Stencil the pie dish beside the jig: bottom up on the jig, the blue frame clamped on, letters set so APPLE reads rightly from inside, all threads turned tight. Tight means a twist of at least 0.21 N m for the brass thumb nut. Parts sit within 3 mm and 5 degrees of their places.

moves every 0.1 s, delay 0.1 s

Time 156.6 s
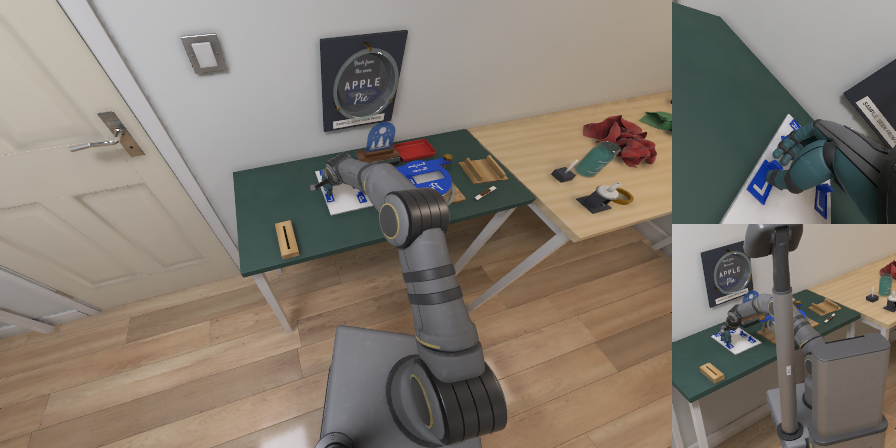C553 R495661404500600500476500597015t513525605i520553606m505553605e531583313

Rt500506500i500494500m500495500
Rt500506500i500494500m500495500
Rt500506500i500494500m500495500
Rt500501500i500497500m500495500
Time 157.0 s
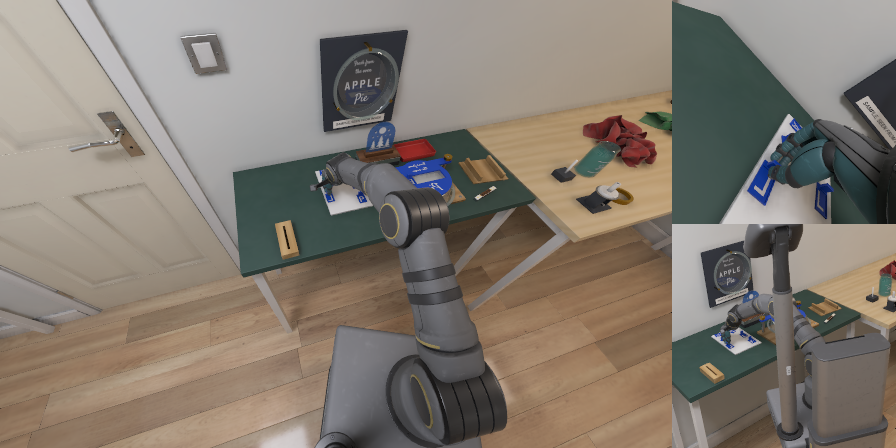C553 R495661404500600500476500597004t513531605i521547606m506548605e531583313

Rt500505498i499497498m500498499
Rt501510496i498495497m499497497
R501499500t502514495i499497498
R501493500
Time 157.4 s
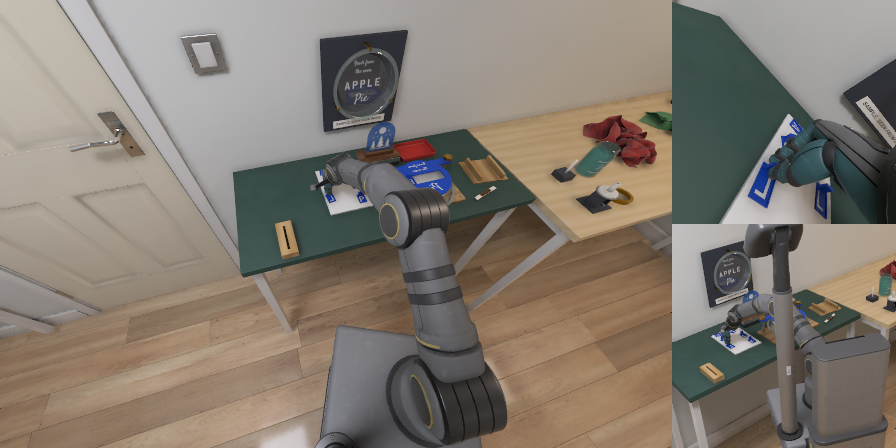C553 R495661404500600500476500597001t512531605i520543606m506546605e531583313

R501487500t503511496m500496498
R501482500t503511496
R501481500
R501486499
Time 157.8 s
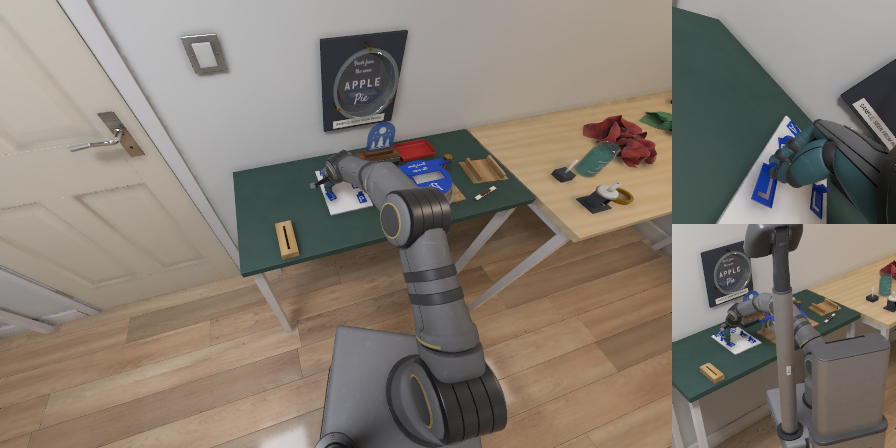C553 R495658404500600500476500597001t512531605i520543606m505547605e532581312

hold
hold
R500498500
R500499500
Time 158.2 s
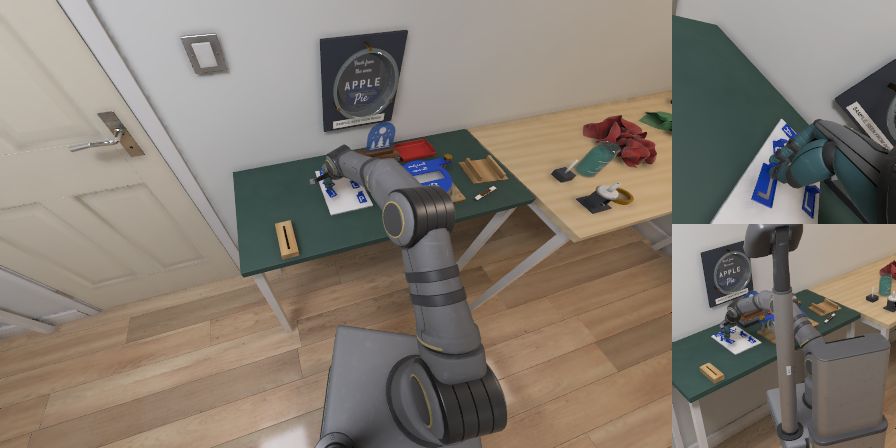C553 R495655404500600500476500597001t512531605i520543606m506547605e532580312

hold
R501498500
R507491500
R514481501501501500500
R526468501503503500500
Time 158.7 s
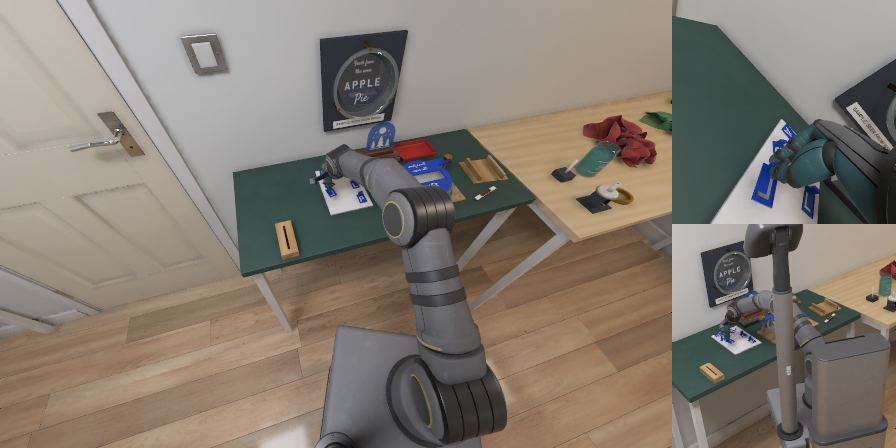C553 R496654404500600500476500597001t512531605i520543606m506547605e532580311

R538458502504504500500
R551454503505505500500
R560455503506506499500
R568463503506506499500
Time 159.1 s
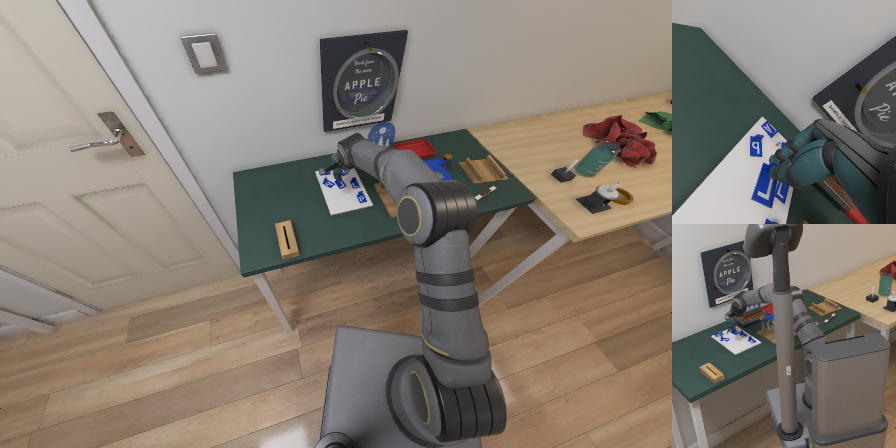C553 R505644405500600504480496598001t512531605i520543606m506547605e537573308

R574471503506506499500
R578482503505506499500
R581490504505506499500
R581496504505505499500
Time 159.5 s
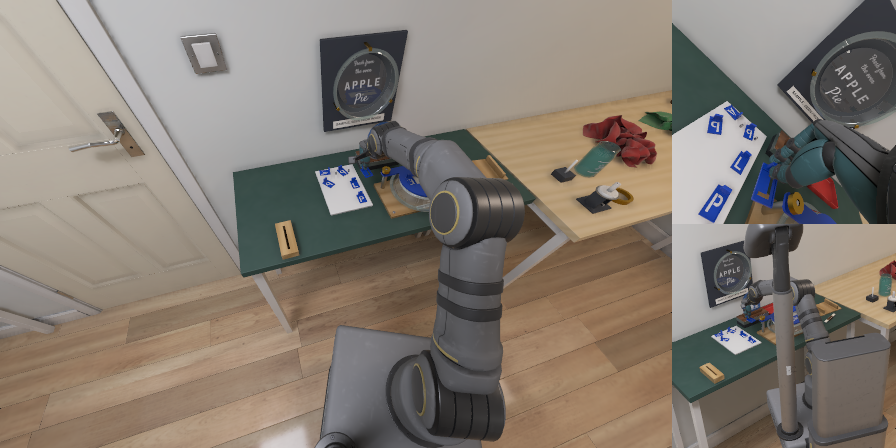C553 R527633406502599510486490598001t512531605i520543606m506547605e546567302

R581500504505505499500
R578504504505505499500t504511496i499498498
R572507503505505499500
R559511503504504499500
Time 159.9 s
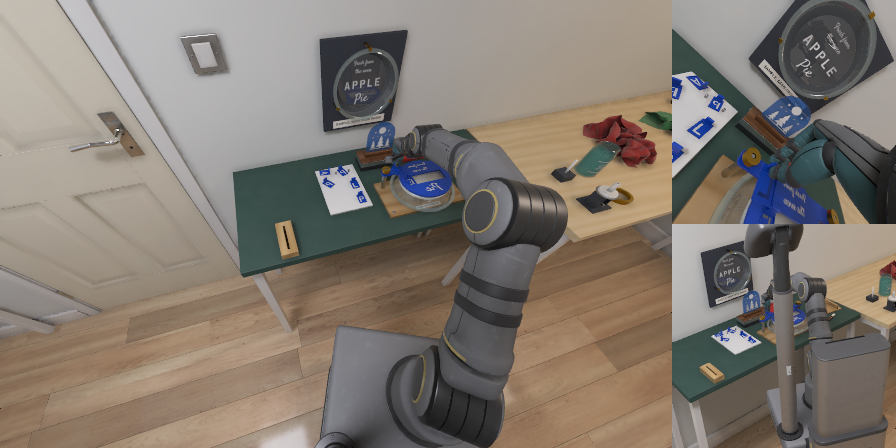C553 R552633407503599515491485598001t512532605i520543606m506547605e557566300

R544512502503504499500
R526510501
hold
hold
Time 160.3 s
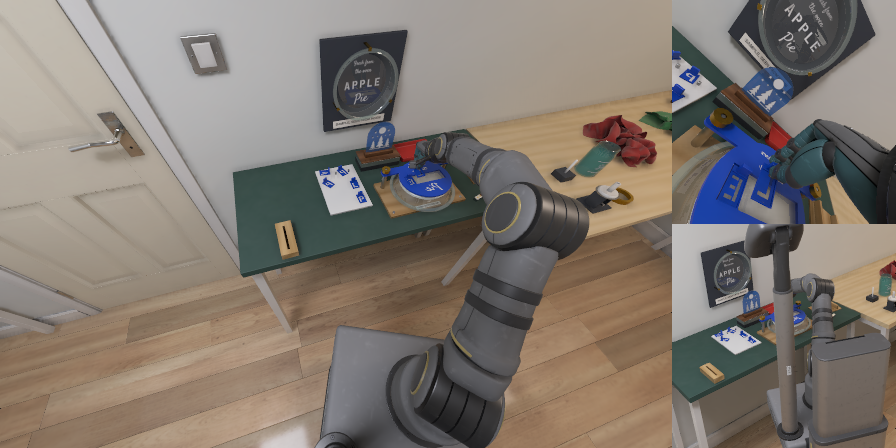C553 R567636408505598519495482598001t512531604i520543606m506546605e564569300

hold
hold
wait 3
R499507500
R499513500501500501500
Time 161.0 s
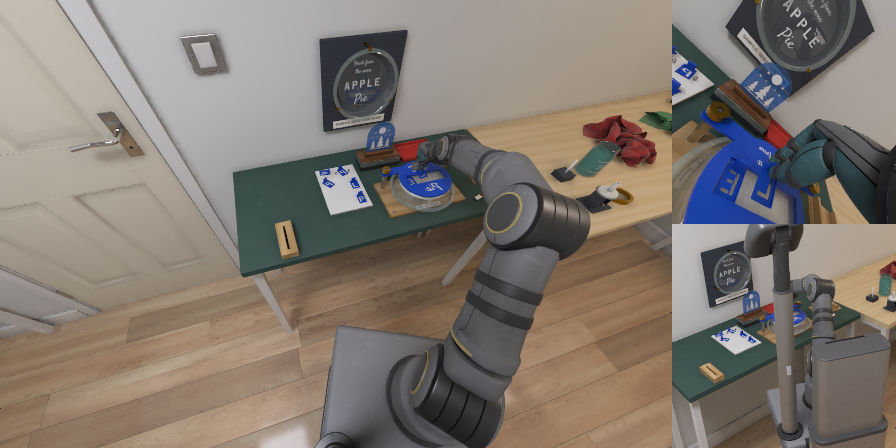C553 R569637408505598519496481598001t512531604i520543606m506546605e564569300

R499517500
R499515500
R497510497
R496505495499500500500
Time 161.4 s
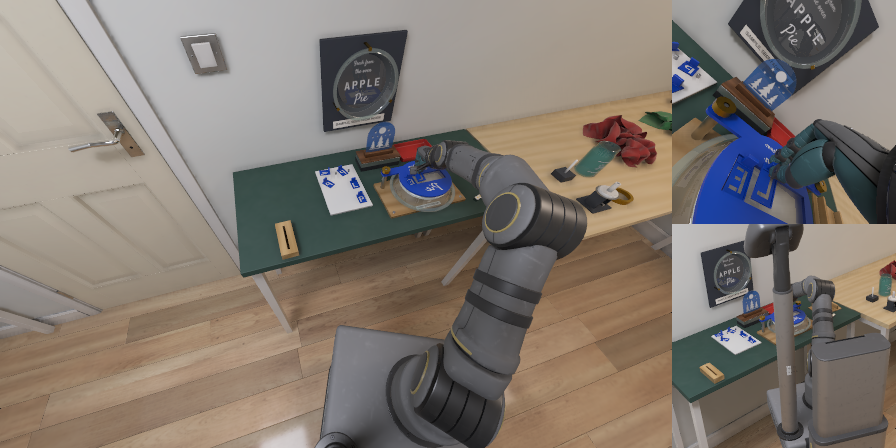C553 R568641408505598520496481598001t512531604i520543606m506546605e565570301

R497503496495499502500
R499503500490499505500
R502505503487499507500e514520511
R503506504485499508500e513524514
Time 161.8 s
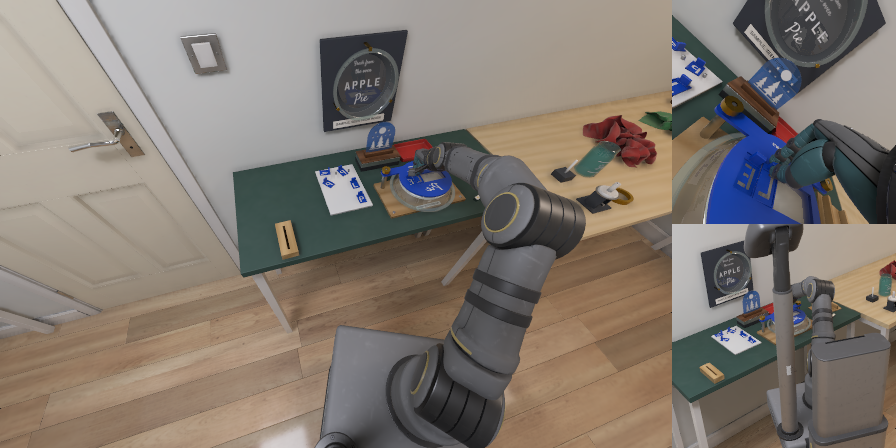C553 R567643407503599516496484599001t512532604i520543606m506547605e565571301

R503504503489500506500
Rt503508498i500501500m499496498
R501500501t501503499i500499500m500499499
R501500501499500501500t500499500i500501500m500501500
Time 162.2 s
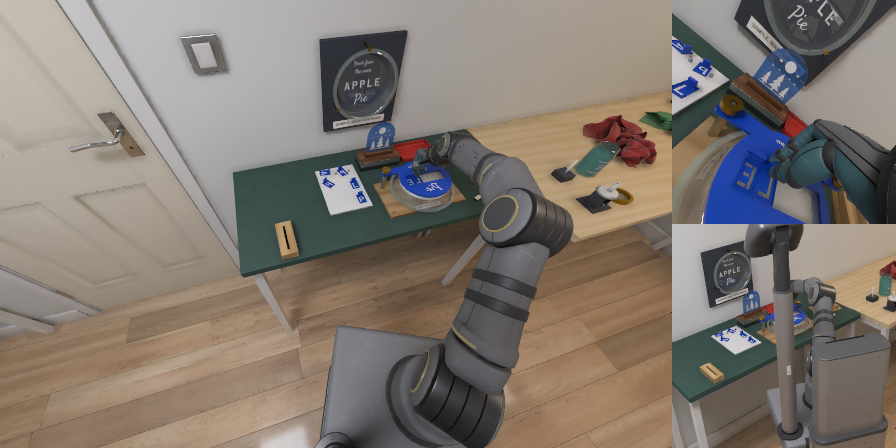C553 R567644408496600503496497600001t512532604i520543606m505547605e568577305

Rt500499500i500501500m500501500
Rt500499499i500502500m500502500
Rt500498499i500505501m500503500
Rt501495499i500509500m500506500
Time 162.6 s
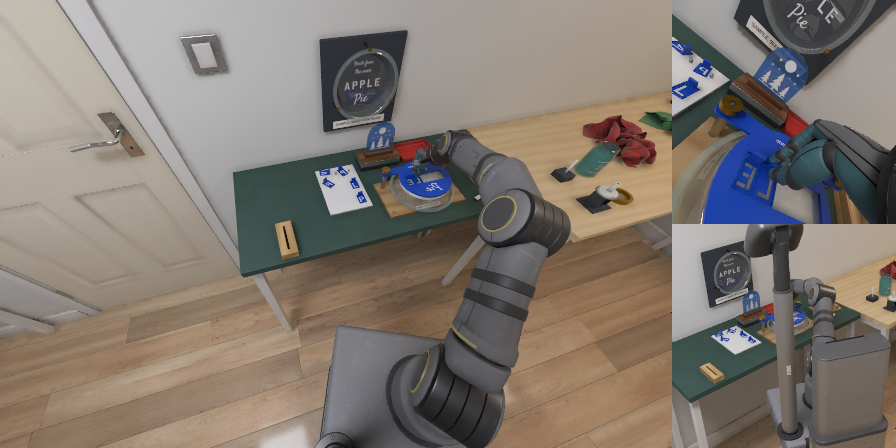C553 R568644408495600502496498600004t512529605i520543606m505548605e568578306

Rt501493500i500511498
Rt501496500i500511499m500503500
R500499500t500500501i500505500
hold
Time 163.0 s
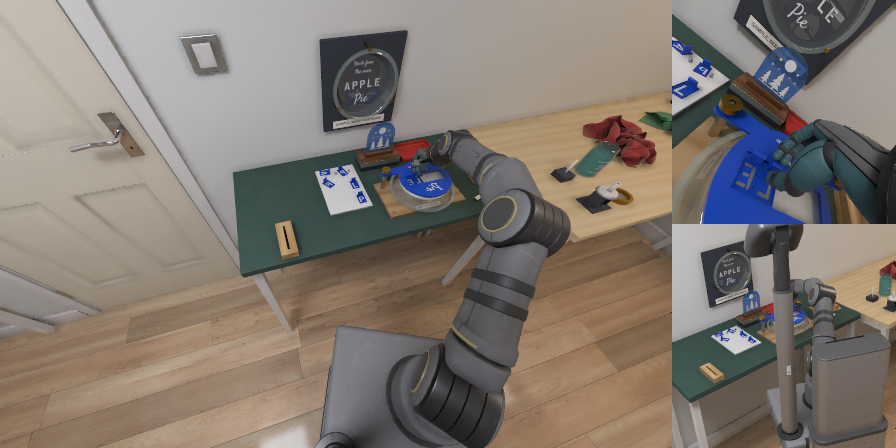C553 R568645408495600502496497600017t513524604i519553605m505554605e568578306

Ri501499500
hold
R500498500
R500492500
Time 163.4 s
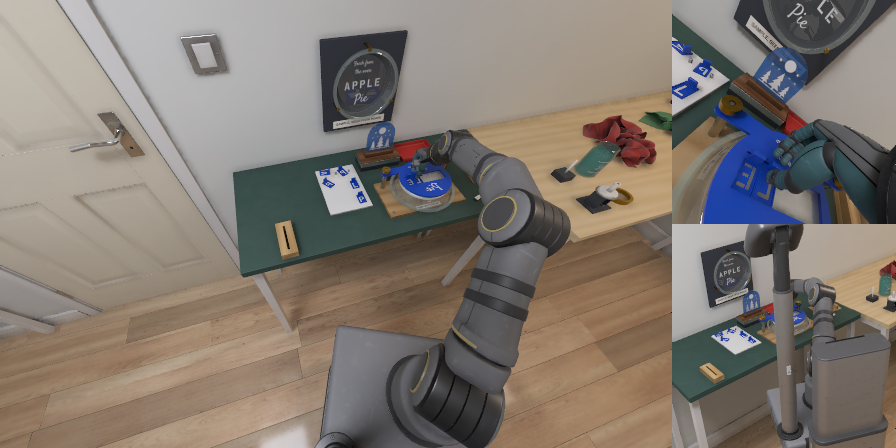C553 R568644408495600502496497600017t512525605i520554605m505554605e568578306

R500485500
R500480499
R500480499
R501485499
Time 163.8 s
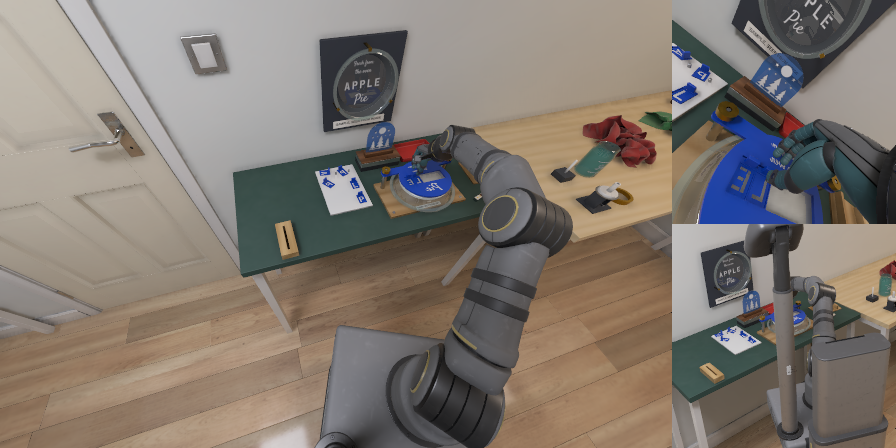C553 R567640408495600502496497600016t512525605i520554605m505554605e568577305

hold
hold
hold
hold
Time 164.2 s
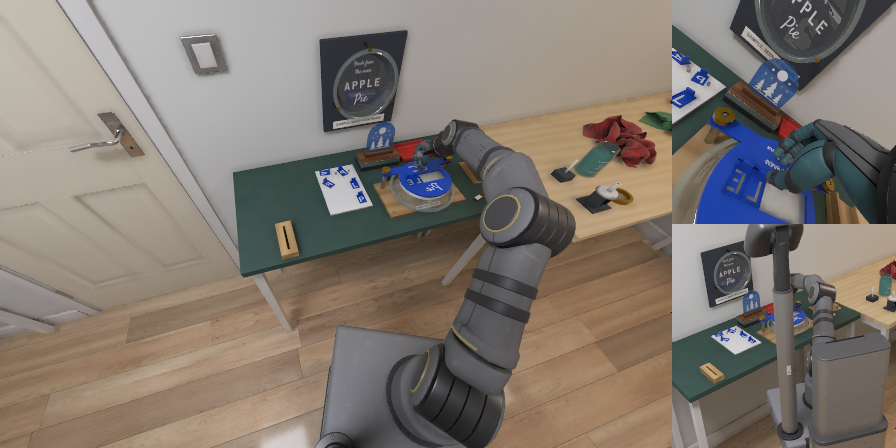C553 R568637408495600502496497600016t512525605i520554605m505554605e568576304

B501501500
B505507500
B514519500
B524532500
R497501503 B530540500
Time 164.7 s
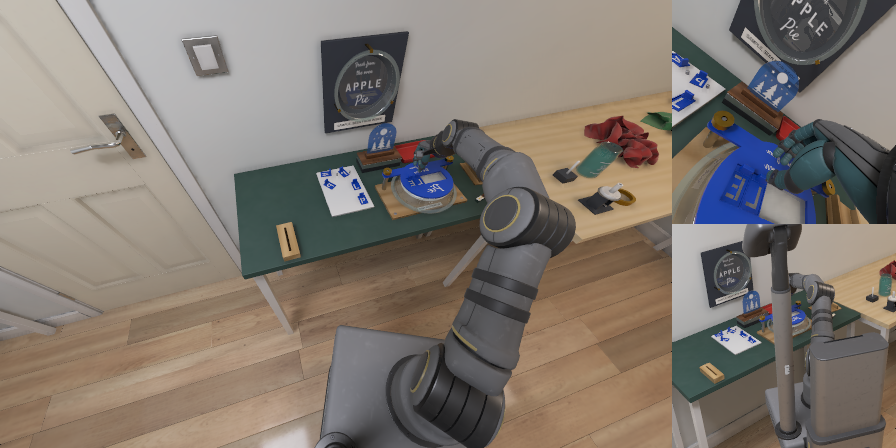C553 R567637408495600503496497600016t512525605i520554605m505554605e567576305

B532542500
B529538500
B522530501
B512516501
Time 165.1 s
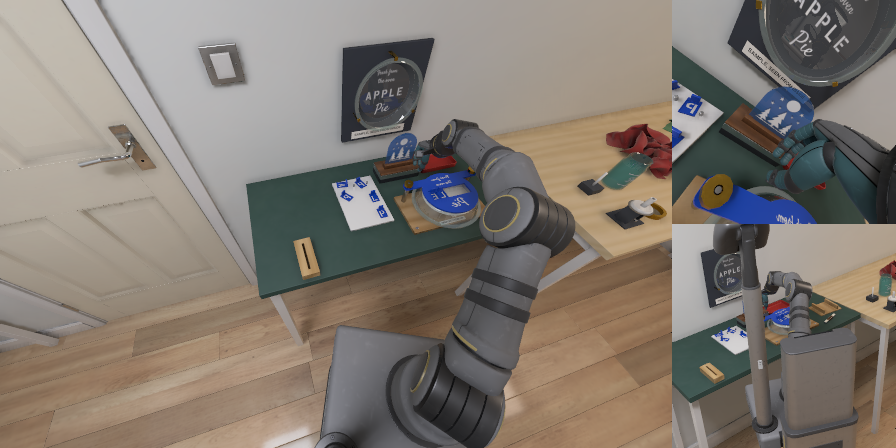C553 R568637408495600502496498600016t512525605i520554605m505554605e568576304

hold
hold
hold
hold
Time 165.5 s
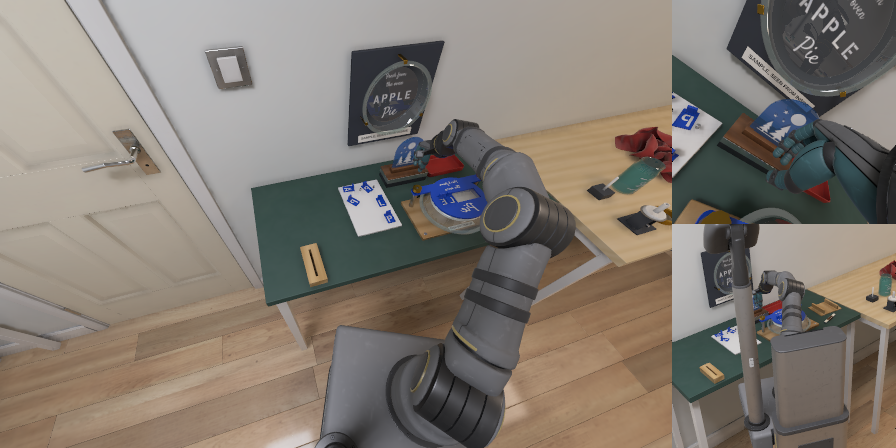C553 R568637408495600502496497600016t512525605i520554605m505554605e568576304

hold
hold
R493496498500496500500i500499500m500499500
R483492497500492500500
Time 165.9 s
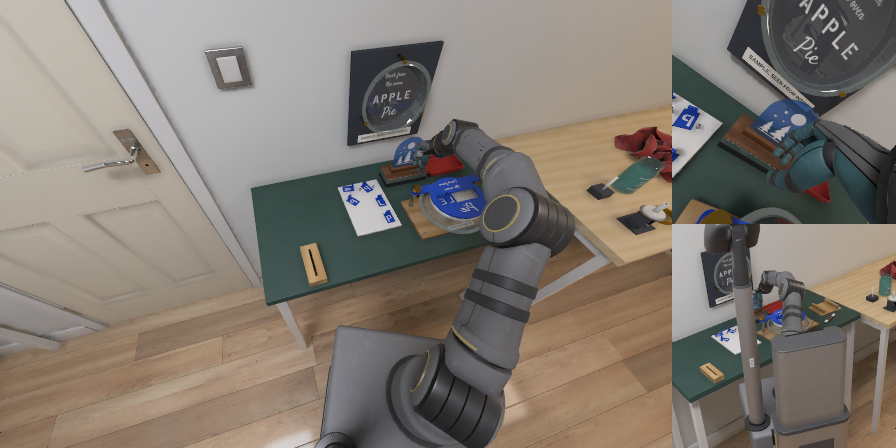C553 R567637408495600502496497600016t512525605i520554605m505554605e568576304

R468490494500487499500
R455491492499482499500
R442494489499478499500
R433497488499475499500
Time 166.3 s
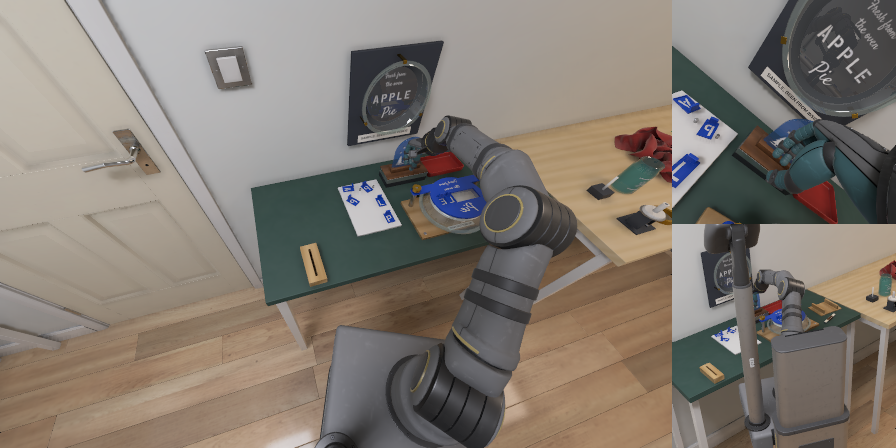C553 R558635406496600501482498598016t512525605i520553605m505553605e567574304

R429503487500473498500
R428510487500472498500
R430520487500470498500
R435529487500470499500
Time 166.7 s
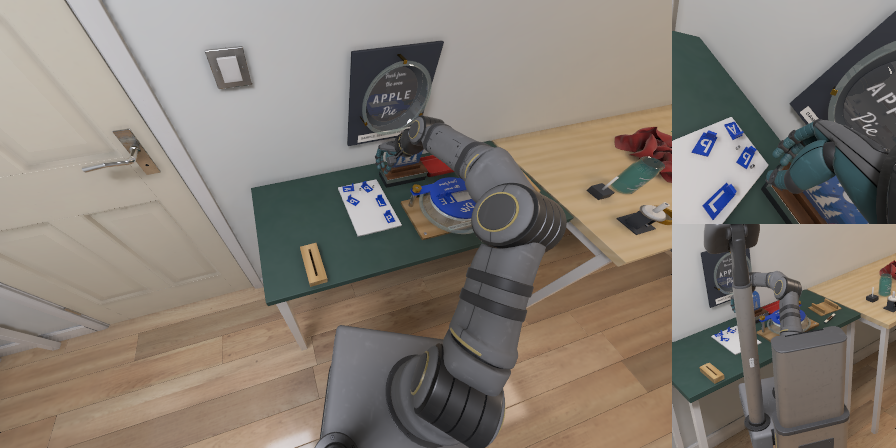C553 R536636403498600500454499589016t512525605i520553605m505553605e564574304

R443536489500471499500
R453538491500474499500
R464534493500478499500
R475528495500484500500
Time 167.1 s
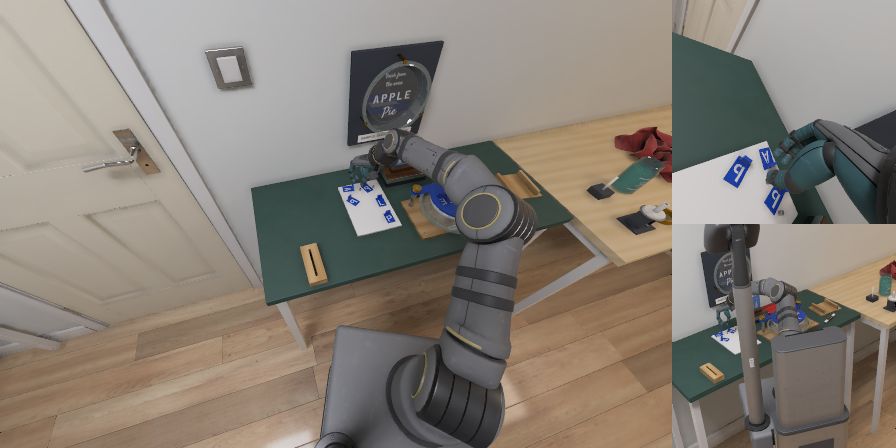C553 R518647400500600500430500571016t512525605i520553605m505553605e562580310

R485518496500490500500
hold
hold
hold
